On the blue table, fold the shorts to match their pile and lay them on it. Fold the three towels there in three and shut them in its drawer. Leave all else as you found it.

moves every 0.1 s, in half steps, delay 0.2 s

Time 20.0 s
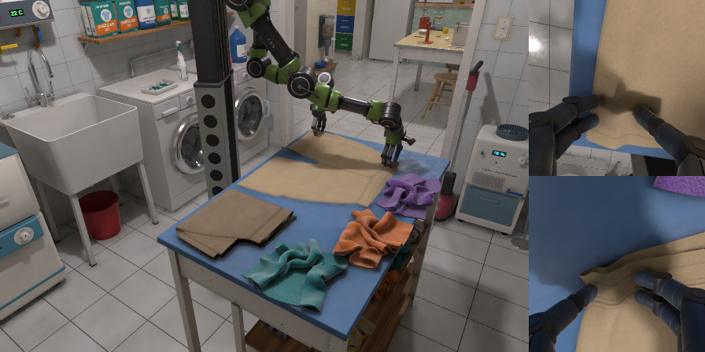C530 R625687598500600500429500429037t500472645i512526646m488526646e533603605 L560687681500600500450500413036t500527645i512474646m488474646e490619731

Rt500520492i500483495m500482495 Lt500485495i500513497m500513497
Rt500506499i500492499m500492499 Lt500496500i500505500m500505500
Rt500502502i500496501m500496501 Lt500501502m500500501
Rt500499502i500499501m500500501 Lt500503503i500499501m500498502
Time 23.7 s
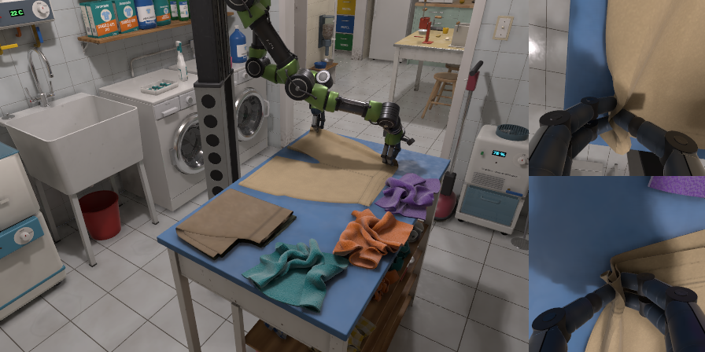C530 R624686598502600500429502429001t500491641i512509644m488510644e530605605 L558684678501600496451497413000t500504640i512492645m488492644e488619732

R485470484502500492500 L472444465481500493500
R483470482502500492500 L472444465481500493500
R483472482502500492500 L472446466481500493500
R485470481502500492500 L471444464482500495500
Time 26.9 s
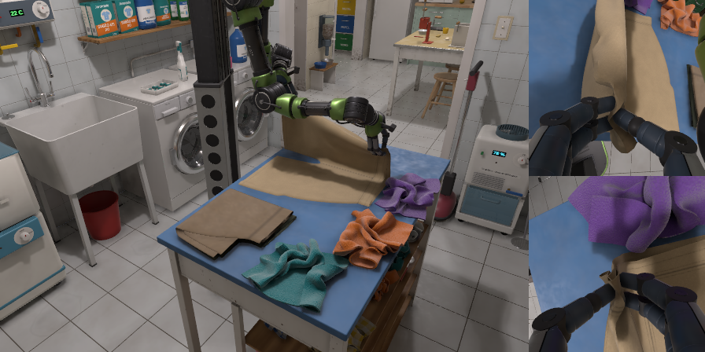C530 R605659570536593507435530430001t500491641i512509644m488510643e502616603 L524632628532581451446473421000t500504640i512492645m488492644e492617749

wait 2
R499498503 L498498504
hold
R501498504 L502498506 B500499500
R502498506 L503498508 B499498500
R506498508 L504498509 B498496500
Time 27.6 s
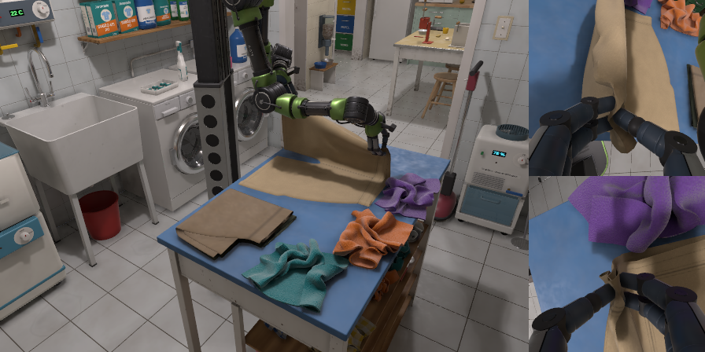C530 R605659571536593507435530430001t500491641i512509644m488510643e502616603 L524632628532581451446473421000t500504640i512492645m488492644e492617749

R506498508 L504498509 B497495500
R507498510 L505498511 B497495500
R508498512 L506498513 B497495500
R511498517 L508498516 B496493500
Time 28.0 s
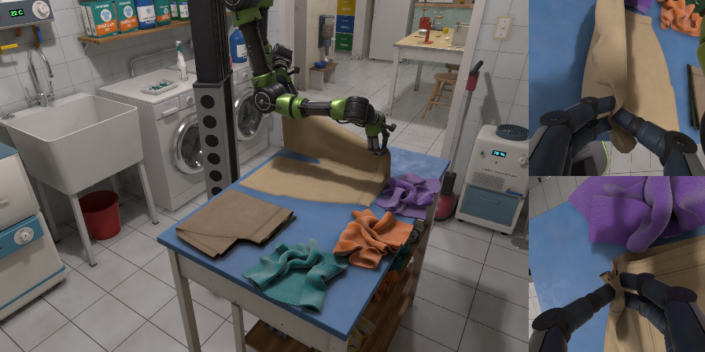C530 R605659571535593507435530430001t500491641i512509644m488510643e502616602 L524632628532581451446473421000t500504640i512492645m488492644e491617748

R513498520 L512498518 B496492500
R513498520 L513500520 B495492500
R513498520 L513500520 B495491500
R514498522 L515500523 B494490500
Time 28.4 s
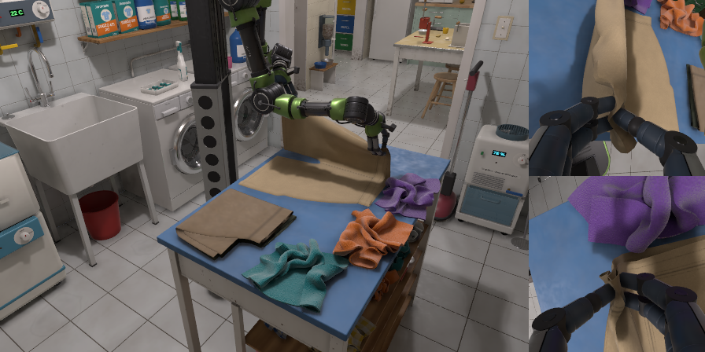C530 R605659570535593507435530430001t500491641i512509644m488510643e500616600 L524632628532581451446473421000t500504640i512492645m488492644e487616747

R515498523 L514498524 B494490500
R518500524 L518498527 B494489500
R520498527t500523487 L519498528 B494488500
R522500529 L522498529 B493488500
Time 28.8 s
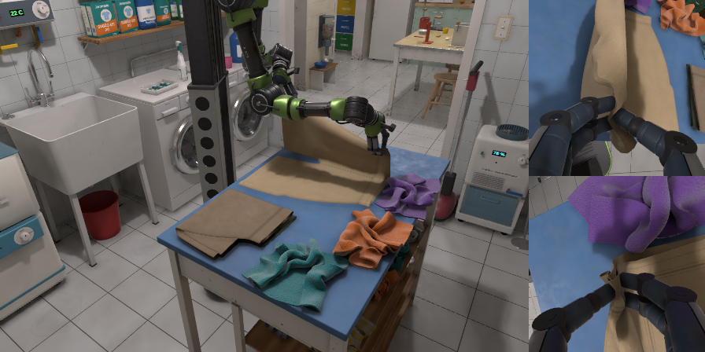C530 R604659570535593507435530430001t500491641i512509644m488510643e498616597 L524632628532581451446473421000t500504640i512492645m488492644e482615745

R522500529 L522498529 B493487500
R521498532 L521498532 B493487500
R524496532 L521498532 B492486500
R524498532 L522500533 B492486500
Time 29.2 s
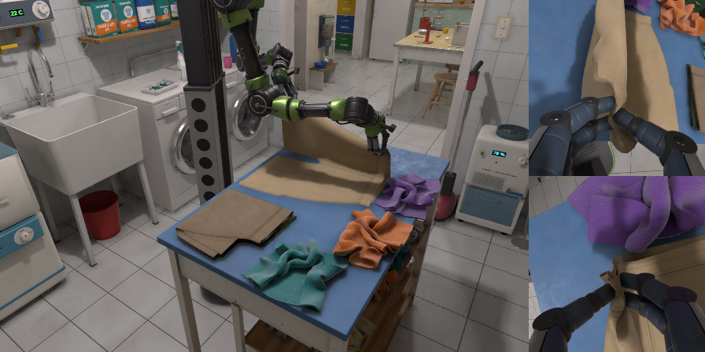C530 R605660570535593507435530430001t500491642i512509644m488510643e496616593 L524632628532581451446473421000t500504640i512492645m488492644e474615742

R525498534 L523498535 B492485500
R525498534 L523498535 B492485500
R528498535 L526498536 B491485500
R526498536 L526498536 B491485500
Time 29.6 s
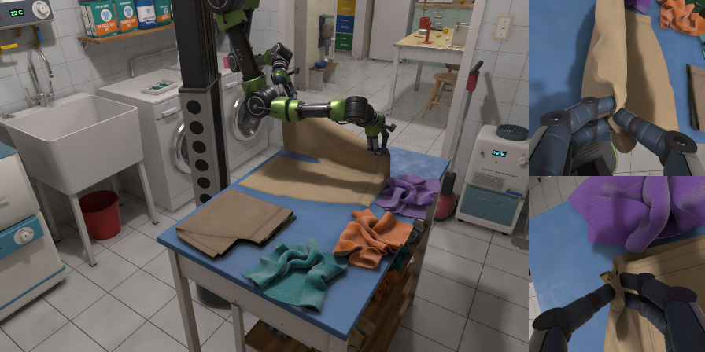C530 R605659570535593507435530430001t500491642i512509644m488510643e494615589 L524632628532581451446473421000t500504640i512492645m488492644e466614736

R526498536 L526500536 B491484500
R527498537 L524500537 B491484500
R529498536 L526500536 B491484500
R529498536 L527498537 B491485500
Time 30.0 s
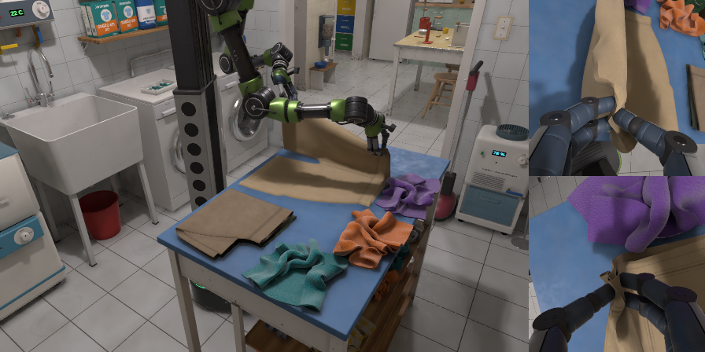C530 R604659570535593507435530430001t500491642i512509644m488510643e492614584 L524632628532581451446473421000t500504640i512492645m488492644e456613728

R527498537 L527498537 B491484500
R526498536 L527498537 B491484500
R526498536 L526498536 B491484500
R528498535 L526498536 B492485500
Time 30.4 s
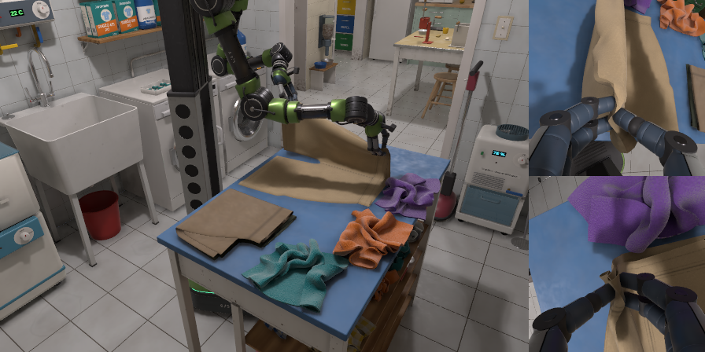C530 R605659570535593507435530430001t500491642i512509644m488510643e491613579 L524632628532581451446473421000t500504640i512492645m488492644e448613719

R526500536 L524498537 B492485500
R526498536 L524498537 B492485500
R525498534 L525500534 B491485500
R524498532 L522498533 B492486500
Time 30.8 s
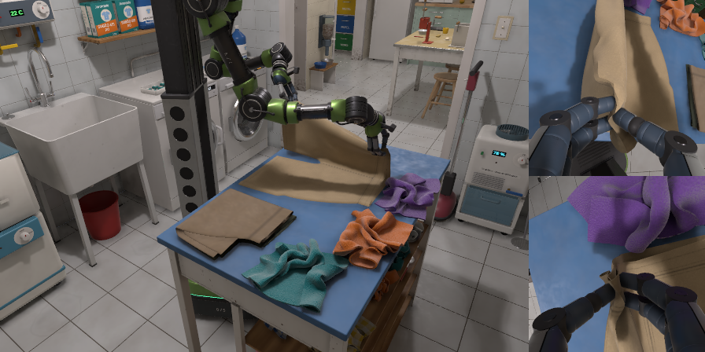C530 R605659570535593507435530430001t500491642i512509644m488510643e489612574 L524632628532581451446473421000t500504640i512492645m488492644e440614705

R523498531 L521498532 B492487500
R523498531 L521498532 B493487500
R523498531 L523500531 B493487500
R522498529 L522500529 B493488500
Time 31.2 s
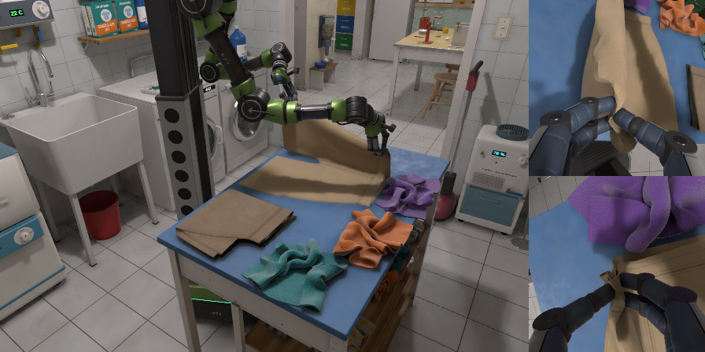C530 R605659570535593507435530430001t500491642i512509644m488510643e488611570 L524632628532581451446473421000t500504640i512492645m488492644e436614696

R520498527 L520498527 B493488500
R519496526 L518498527 B494489500
R517498525 L517496525 B494489500
R515500523 L515498523 B494491500
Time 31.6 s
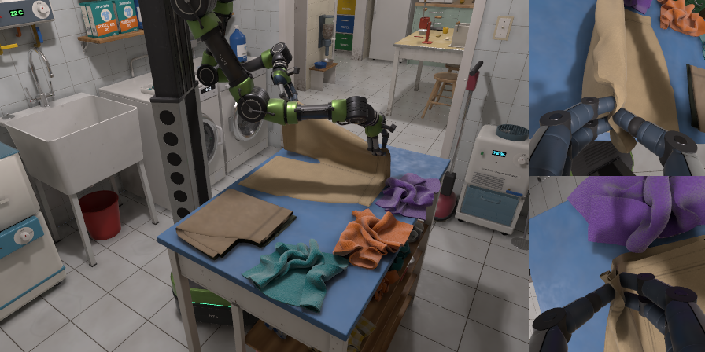C530 R605659571535593507435530430001t500491642i512509644m488510643e488609566 L524632628532581451446473421000t500504640i512492645m488492644e435615687

R515498523 L515498523 B495491500
R513498520 L512498521 B496492500
R512498518 L510500519 B496492500
R510498515 L510500515 B496494500
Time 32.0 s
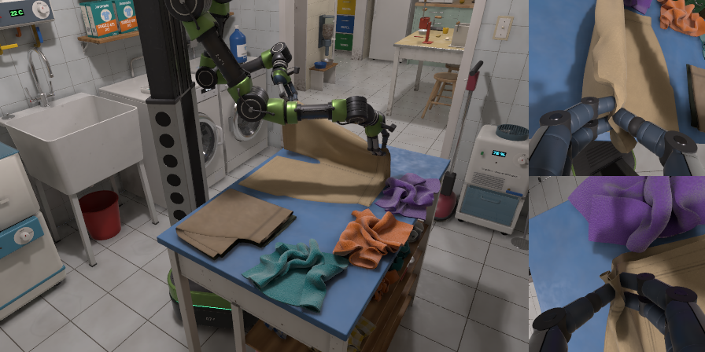C530 R605659571536593507435530430001t500491642i512509644m488510643e488608564 L524632628532581451446473421000t500504640i512492645m488492644e434616682

R509498513 L507498514 B497494500
R508496512 L506498513 B497495500
R507498510 L506498513 B498496500
R506498508 L506498508 B498497500
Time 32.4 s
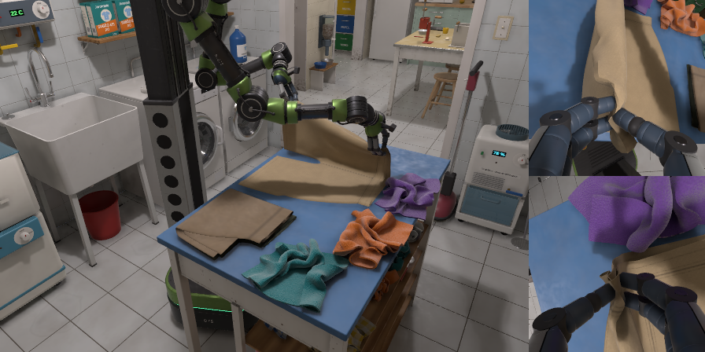C530 R605659571535593507435530430001t500491642i512509644m488510643e488607563 L524632628532581451446473421000t500504640i512492645m488492644e434616678

L503498508
B499498500
R499498503
hold
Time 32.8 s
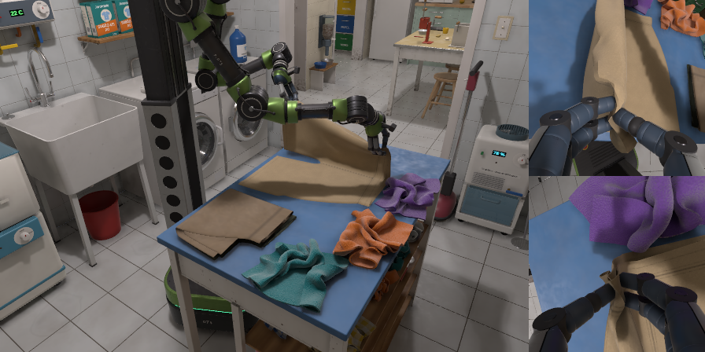C530 R605659571536593507435530430001t500491642i512509644m488510643e488606562 L525632629532581451446473421000t500504640i512492645m488492644e434617677

hold
hold
hold
hold
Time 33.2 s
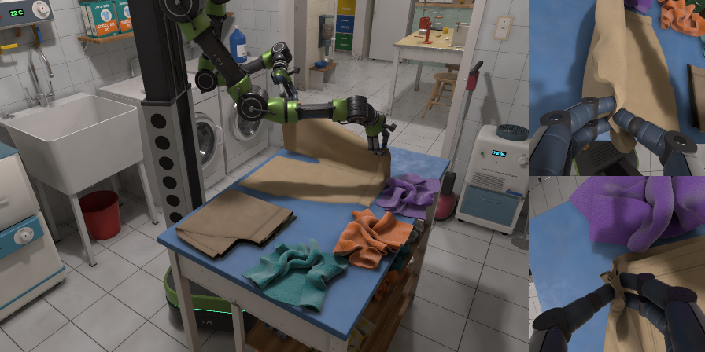C530 R605659571536593507435530430001t500491642i512509644m488510643e488606562 L524632629532581451446473421000t500504640i512492645m488492644e434617677

hold
hold
hold
hold
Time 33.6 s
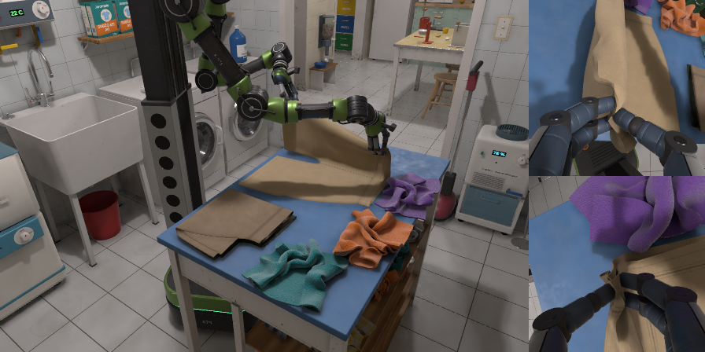C530 R605659571536593507435530430001t500491642i512509644m488510643e488606562 L524632629532581451446473421000t500504640i512492645m488492644e434617677

hold
R495500496 L493502493502502499500
R493500493500498500500 L487504484504502499500
R488502486 L481510472508504497500
R485504484500496500500 L475514462509506496500
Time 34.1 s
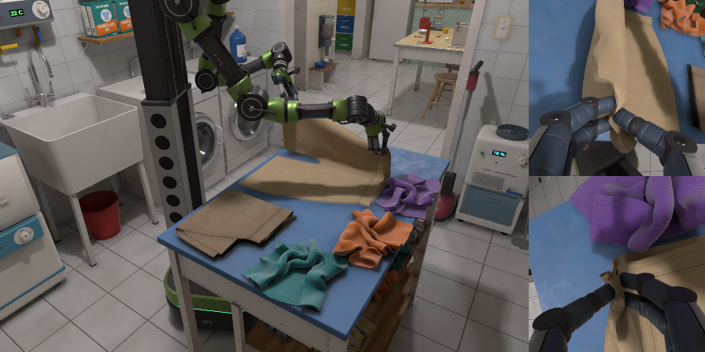C530 R605659571536593507435530430001t500491642i512509644m488510643e488606562 L524632629532581451446473421000t500504640i512492645m488492644e434617677

R481508479500496500500 L470520455511506495500
R480510477502494499500 L465524451512508497500
R482510476 L464528449513506498500
R482512476502496499500 L464530449513504498500
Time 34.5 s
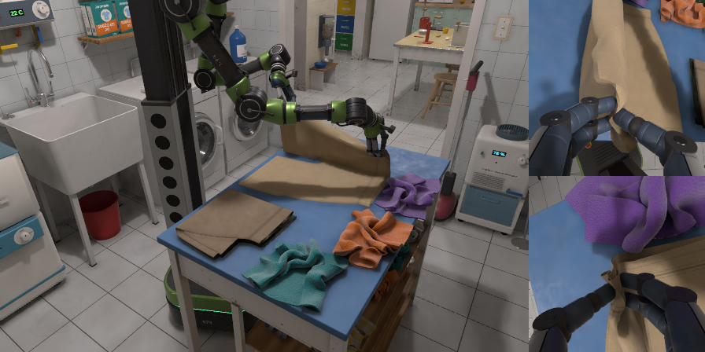C530 R603660569535593508436530429001t500491642i512509644m488510644e486607561 L521635623532583454443478421000t500504640i512492645m488492644e432616680

R482514476502496499500m500481491 L466534453512502499500
R480516477503496498500 L467538454512500499500
R481516479 L469540456511500502500
R481518479504498499500 L469544456511498502500
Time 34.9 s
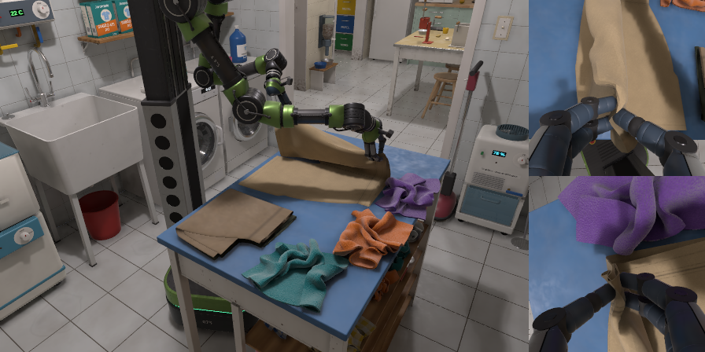C530 R601662565535593509438531428001t500491642i512509644m488510644e484608559 L516640615531586460441485421000t500504640i512492645m488492644e433616686

R484518479504498499500 L469544456511498502500
R483520478504498499500 L470546458511498502500
R484520479504496499500 L470546458511500502500
R482520481 L470548458511500502500
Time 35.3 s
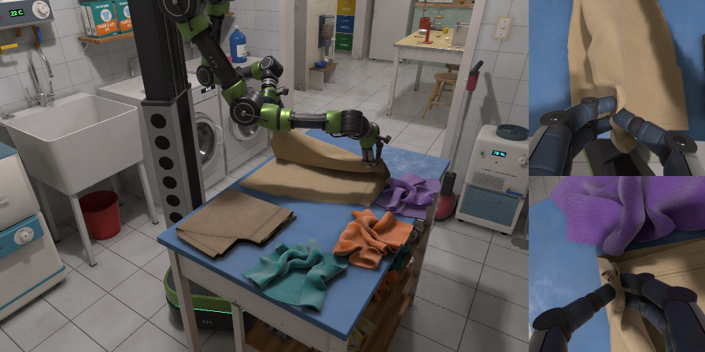C530 R598666561536593512439533428001t500491642i512509644m488510644e483609558 L511648608530589467442490419000t500504640i512492645m488492644e436616690

R482520481504496499500 L470548458511500502500
R483520478 L470548458511500502500
R483520478505498497500 L470546458513498501500
R483520478505498497500 L470546458513498501500
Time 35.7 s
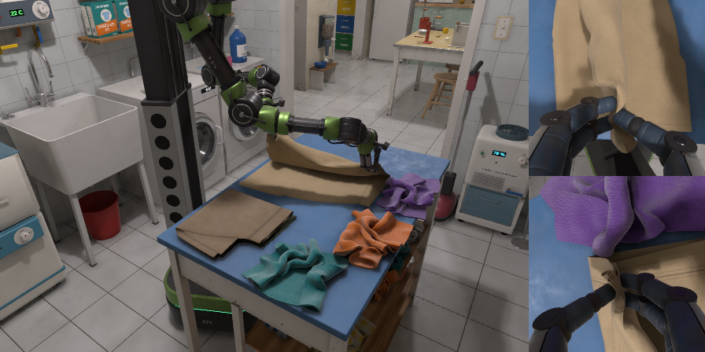C530 R595669558536592515441535427001t500491642i512509644m488510644e482609556 L507656601529592473442495418000t500504640i512492645m488492644e441617692

R483522478506496498500 L469544456513498501500
R484520479504496499500 L469544456513498501500
R484520479504496499500t500523486 L469544456513498501500
R484520479503496498500 L470546458514498503500
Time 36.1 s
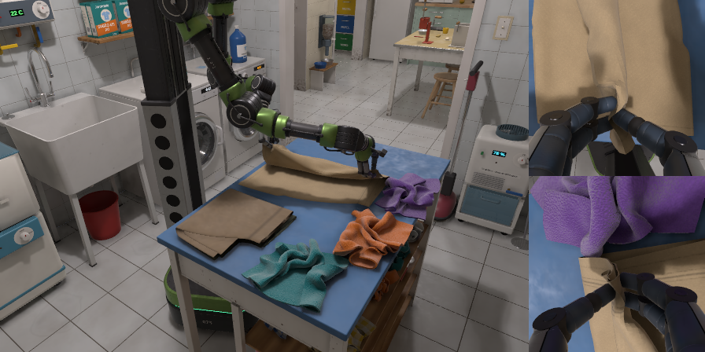C530 R593673554536591519443538427001t500491642i512509644m488510644e481609554 L501665593529594482443501418000t500504640i512492645m488492644e448618689

R484522479503496498500 L470546458514500503500
R483522478505496497500 L468546459514500503500
R484524479 L468546459513500501500
R484524479504496499500 L471546459514498500500
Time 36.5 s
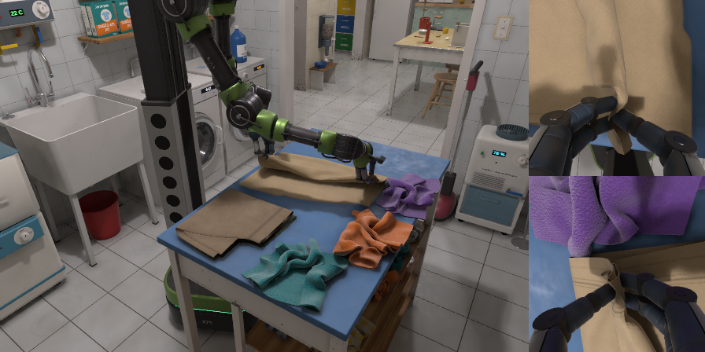C530 R591677551537591521444539427001t500491642i512509644m488510644e481609552 L497671586528595489444506417000t500504640i512492645m488492644e452619684

R485524481 L473544463514498500500
R487522484503496501500 L476540468513498501500
R488518489503498501500 L481532474510498501500
R490512492 L483522482507498500500
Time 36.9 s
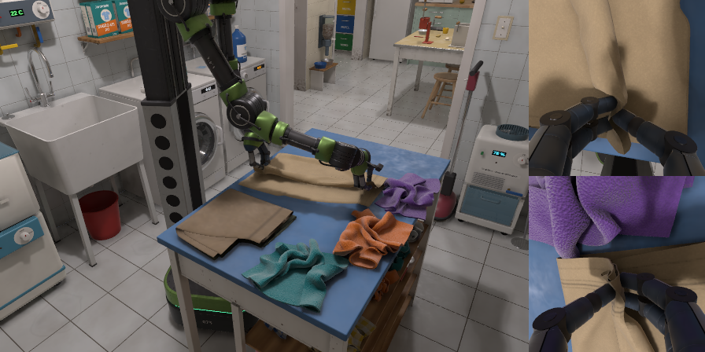C530 R588681547537590524446542427001t500491642i512509644m488510644e482608550 L493679580528596497445513418000t500504640i512492645m488492644e457620677

R493506497 L489512491
L493504497501500502500
hold
R498498501
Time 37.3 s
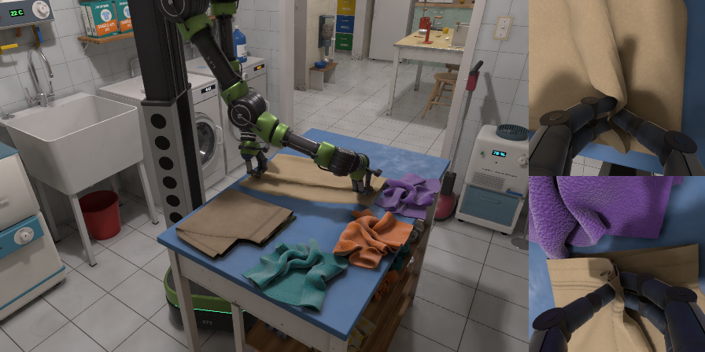C530 R587684545536590526447543427001t500491642i512509644m488510644e483607548 L490684576528596502446518418000t500504640i512492645m488492644e458620671

hold
hold
L498500501
hold
L498502501
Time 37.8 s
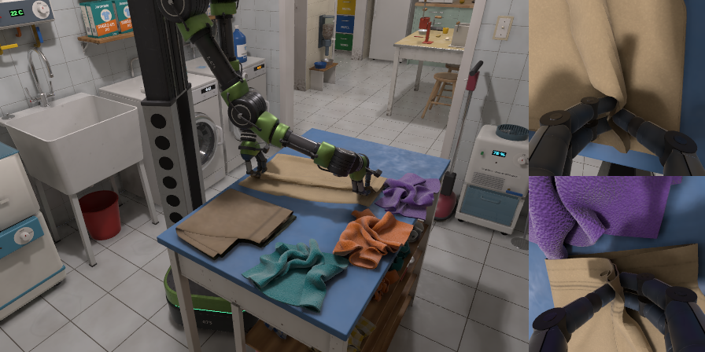C530 R587684545536590525447542427001t500491642i512509644m488510644e483607548 L490684576527596502446517418000t500504640i512492645m488492644e458620671

hold
hold
L497500502
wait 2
R497496499 L497498499t500484491i500517491m500516492
R496496498498500501500t500521488i500483492m500482492 L496498498t500486492i500516492m500515493
R495494496497500502500t500517491i500486494m500485494 L494498494t500491496i500511495m500510496
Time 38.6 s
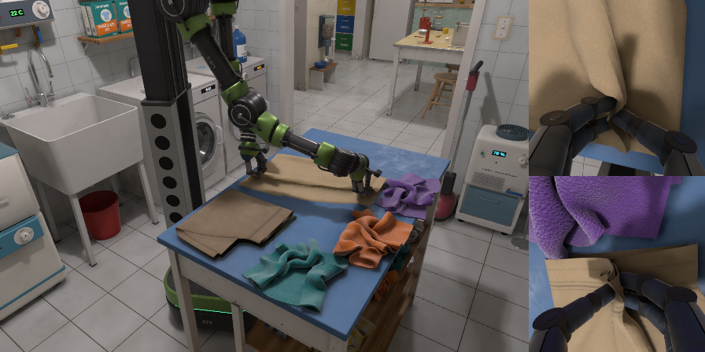C530 R587684545536590525447542427001t500491642i512509644m488510644e483607548 L490684576527596502446517418000t500504640i512492645m488492644e458620671

R495494496495500503500t500516492i500488495m500487495 L494498494t500503502i500500499m500500499
R495494496495500503500t500511495i500492497m500491497 L494498494498500501500t500512505i500493502m500493502
R493496497495500503500t500499501i500502501m500501501 L492496496t500514505i500492502m500491502
R493496497495500503500t500491503i500508502m500508502 L492496496t500514504i500490502m500490502
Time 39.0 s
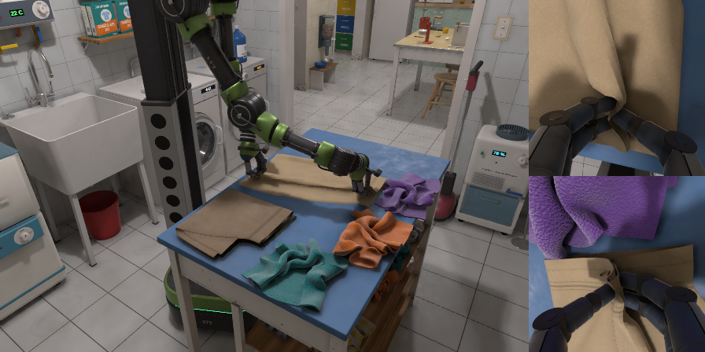C530 R586684544535590524446541426001t500491642i512509644m488510644e483607548 L489684575527596503446517418000t500505641i512491645m488491645e459620671

R492496496t500489503i500510502m500509502 L494496494497500499500t500507501i500495500m500495500
R492496496495500503500t500486503i500510502m500511502 L495496496t500505500i500495500m500495500
R494494494t500493501i500505501m500505501 L495498496498502501500
R495494496495500503500t500495500i500505500m500505500 L493498497498502501500t500504500i500495500m500495500
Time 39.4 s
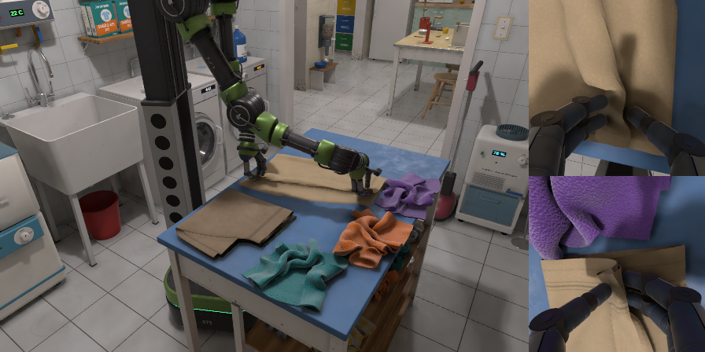C530 R585683543533592522445538425018t500482645i512517646m488517646e482608549 L488684574526597502446516418022t500521646i512481647m488482646e459620670

R495494496495500503500i500504500 L494498494m500496500
R495496496495500503500t500496500i500505500m500505500 L494496494498500501500t500504500i500495500m500495500
R495496496495500503500i500504500 L494496494t500503500
R495494496t500495500i500505500m500505500 L493496497498500501500t500505500i500495500m500495500
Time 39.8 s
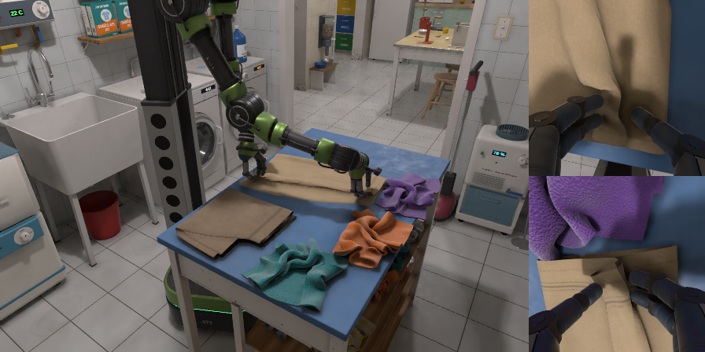C530 R585683542532593520445535424030t500475646i512523647m488523647e482608549 L488684573526597501445515418030t500524646i512477647m488477647e459620670

R493494497497502502500 L493498497
L496498498
L497498499
R498498501498500501500
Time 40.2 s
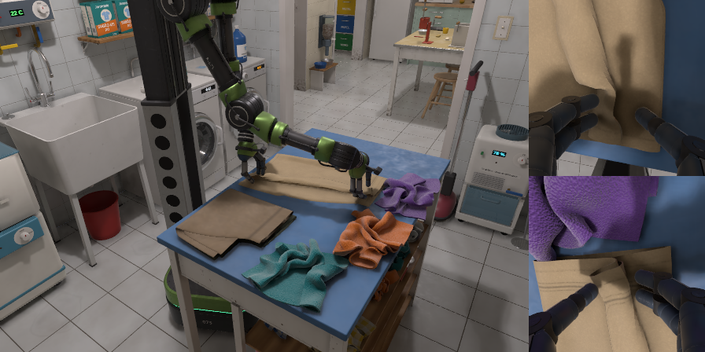C530 R584682541530594517444532424041t500470646i512529647m488528647e481609549 L487683572525597500445514418041t500530646i512472647m488472647e459620669

hold
hold
hold
hold
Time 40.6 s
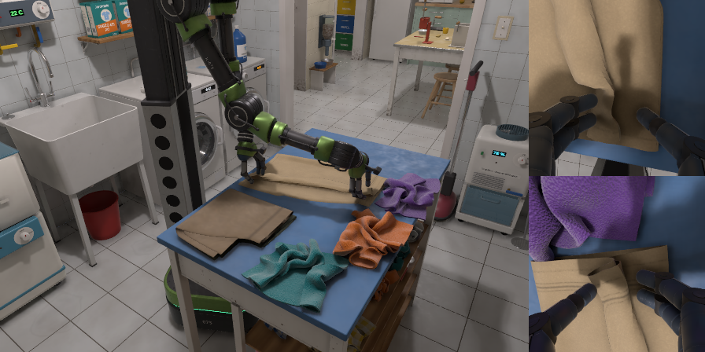C530 R584682541530594517443531424042t500470646i512529647m488529647e481609549 L487683572525597500445514418042t500530646i512471647m488471647e459620669

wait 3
R499498503497500502500 L499498506498500504500
R501500504493500504500 L500498507496500508500
R502502506488500510500 L501500509493500514500
R503504508486500514500 L501500509493500519500
R503504508481500518500 L501500509491502523500
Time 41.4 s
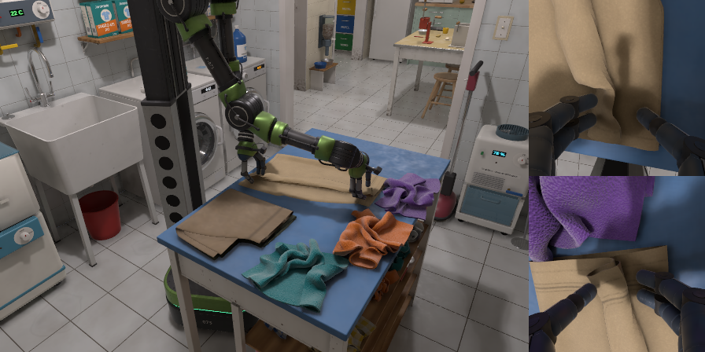C530 R584682541528595515443529423042t500469646i512529647m488529647e481608550 L487683572523597499444512418042t500530646i512471647m488471647e459620670

R501506509478500522500 L501500509489502527500
R501504509477500523500 L501502509488502529500
R500502507477500523500 L501500509488500529500
R501502504477500523500 L500500507488502529500
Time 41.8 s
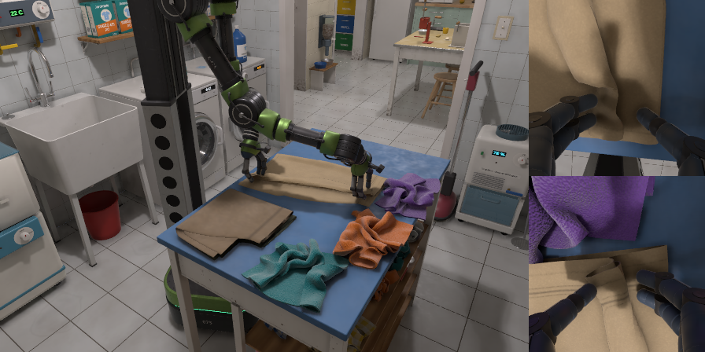C530 R584684542520598506441517421042t500469646i512529647m488529647e484607551 L487683573512599494443502418042t500530646i512471647m488471647e459620671

R499502506478500522500 L501498504487502528500
R498498501481500518500 L497498502483502525500
R492498496483500514500 L495496496479500523500
R488494486483502511500 L489496491477500520500
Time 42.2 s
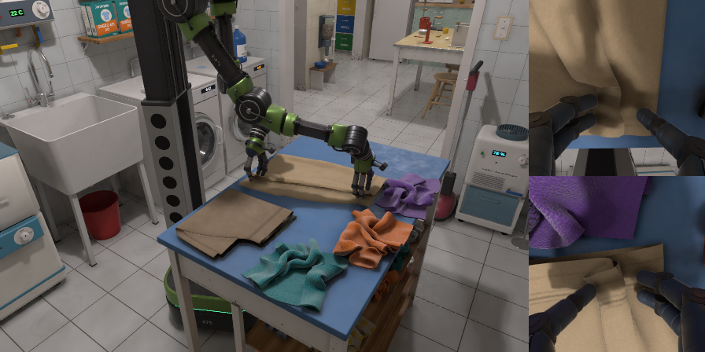C530 R585684542507600493440499420042t500469646i512529647m488529647e489605553 L487683574495599487443487419042t500530646i512471647m488471647e459620671

R482494481485502510500t500501500 L485494484474500519500
R478494474487502509500 L480492477473500518500
R476496471487500509500 L479492476473500518500
R475496469488500510500 L478494474475500517500
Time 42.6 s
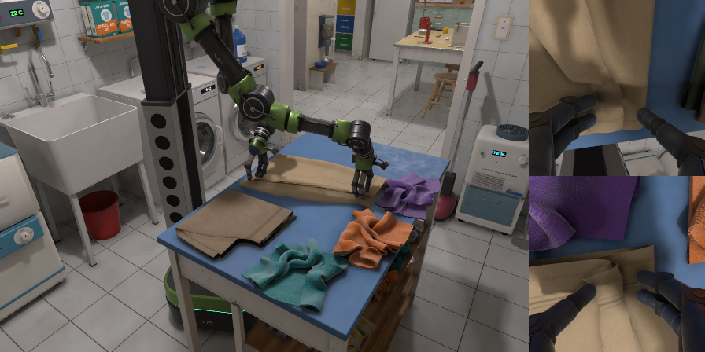C530 R583684540500599484440487421043t500469646i512529647m488529647e491604554 L485683572483595475446470422042t500530646i512471647m488471647e459620672

R476496471488500508500 L480496473478500514500
R478496471492500506500 L481498474485500510500
R478498474 L481498474
R480500473 L479500476
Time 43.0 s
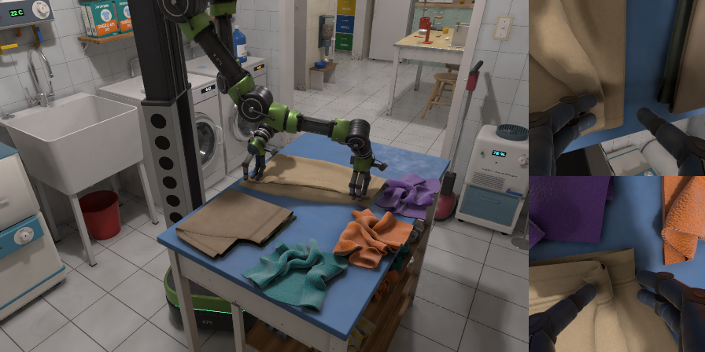C530 R579683535494597476441478423042t500470646i512529647m488529647e489605554 L482682567473588461450453428042t500530646i512471647m488471647e460620671

R478500474t500501499 L479500476498500501500
R478500474 L481500474
R478498474 L482498476
R481498474 L483498478
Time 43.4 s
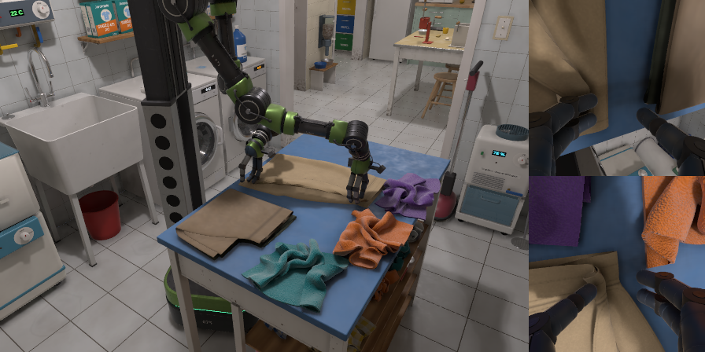C530 R576683530494597475441476423042t500470645i512529647m488529647e488605553 L479682563472587459450450429042t500530646i512471647m488471647e460620670

R482498476 L482500481
R486500483 L485500484
R490500488t500501501 L490500488
R493500493
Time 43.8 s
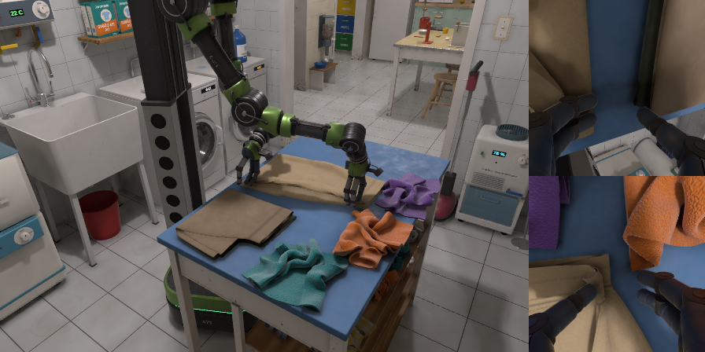C530 R573683526494597475441476423042t500470645i512529647m488529647e485607552 L476682559472587459451450429042t500530646i512471647m488471647e461619668

L496498498
R497498499
hold
hold
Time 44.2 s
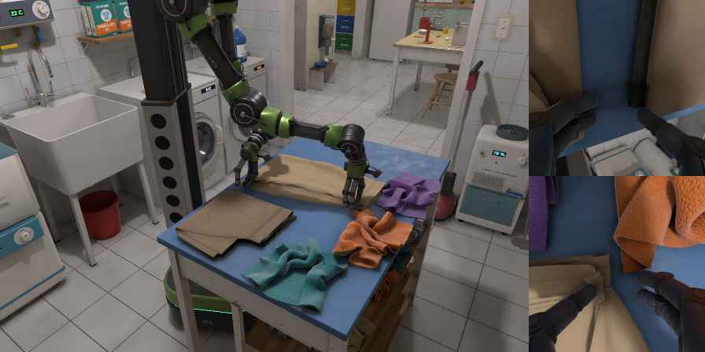C530 R572684524494597475441476423042t500470646i512529647m488529647e485607551 L475682557472587459451450429042t500530646i512471647m488471647e461619667

R498482501502502499500t500499500i500501500m500501500 L501480504504496499500t500501500i500499500m500499500
R498462501505506497500t500497500i500503500m500503500 L502462506509492499500t500503500i500497500m500497500
R497442499508508494500t500497500 L506442513515486497500
R496434501513510494500t500497500 L510434519519482497500
R492438503511512495500 L522440533519476497500
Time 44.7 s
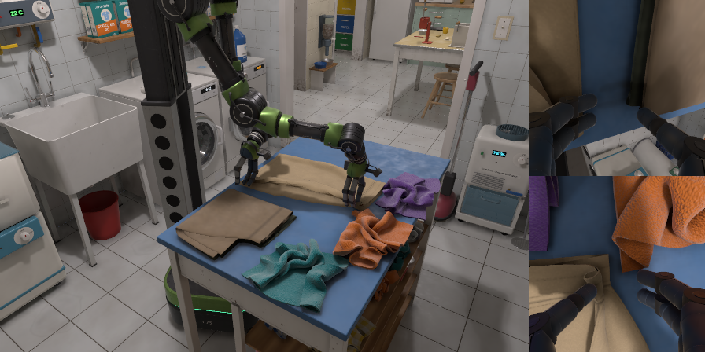C530 R572680524494597477440478423045t500468646i512531647m488530647e483608551 L475678558473588461452452426045t500532646i512469647m488469647e460619669

R490446507508514494500i500501500m500501500 L534448547519472500500t500501500i500499500m500499500
R485456510507514496500 L549460563519468500500
R478464514507512496500i500501500m500501500 L561466575517468501500t500501500i500499500m500499500
R472470519505512497500m500501500 L572470587517466501500m500499500
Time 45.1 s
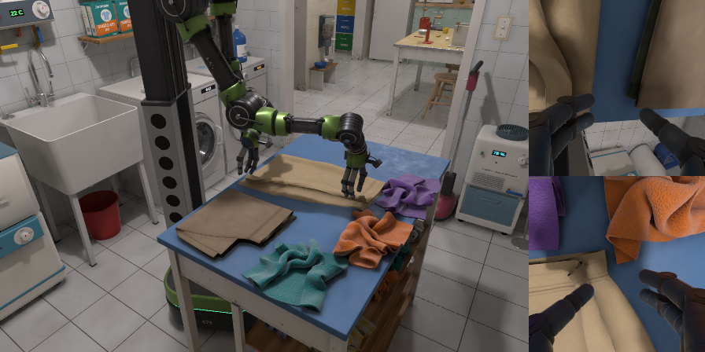C530 R571672524496598482435484426048t500466646i512532647m488532647e481609551 L479670562478592467461460417048t500533646i512468647m488468647e459620672

R468472521505512497500t500499500i500501500m500501500 L579474594517466501500t500501500i500499500m500499500
R465476523505512497500m500501500 L586478604519466500500m500499500
R463480524506512498500i500501500m500501500 L591482608519468500500t500501500i500499500m500499500
R461482524506512498500m500501500 L594484610519468500500
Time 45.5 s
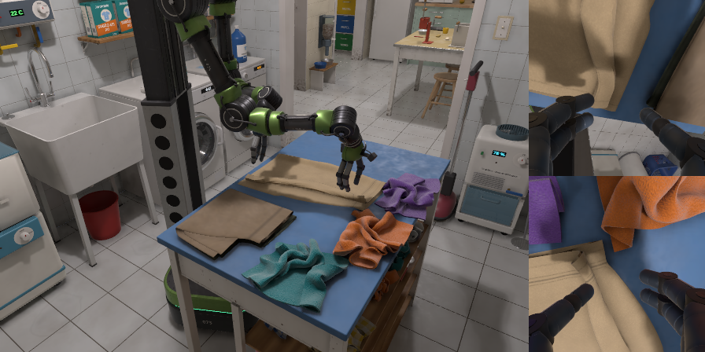C530 R567666527497599486429488430049t500466646i512533647m488533647e475612553 L490665575483594472478469408049t500534646i512467647m488467647e455620679

R461484524505512497500t500499500i500501500m500501500 L594486610519468500500t500501500i500499500m500499500
R464486521505514497500i500501500m500501500 L592488610521468498500
R466488520505514497500 L587490606521468498500
R467488519506512498500 L582490602518466498500
